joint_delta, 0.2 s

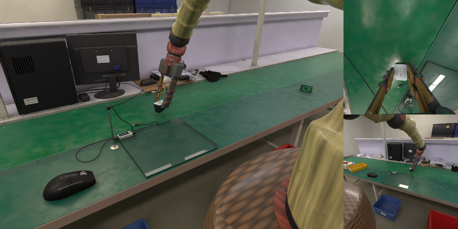R joints 19 58 26 39 20 61 -140, 796 -181 811, 6 30 -95, -93 -33 -16, 36. Torso joints 235. Camera 16 247 1181, 77 -47 -44, -53 -85 -1

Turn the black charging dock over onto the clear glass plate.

R471378577600435380534491
